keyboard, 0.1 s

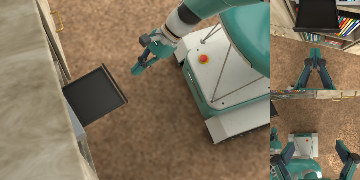R -136 692 685, 0 100 0, -33 0 94, 96. L -3 929 444, -60 69 -40, -53 2 85, 0. Camera 966, -1 93 38, 100 1 0

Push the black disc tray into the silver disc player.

L> f1
